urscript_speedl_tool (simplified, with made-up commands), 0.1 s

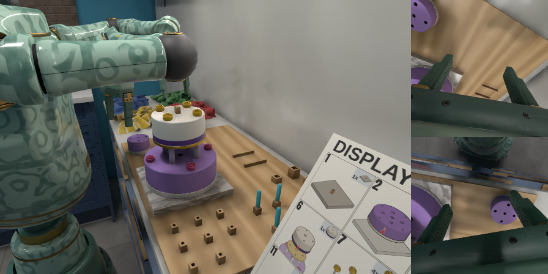R -257 269 746, -3 100 -9, -72 4 69, 91. L -106 239 930, 11 98 -15, 79 1 62, 80. Base. Camera 431, 0 40 91, 100 1 0

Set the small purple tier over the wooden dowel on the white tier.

right: speedl(in_tool([-0.048, 0.054, 0.059, 0.02, 0.00, -0.71]), a=5)
right: rq_move(44)
left: speedl(in_tool([0.000, 0.000, 0.000, 0.00, 0.00, 0.00]), a=5)
left: rq_move(69)
set_base([0.000, 0.000, 0.00])
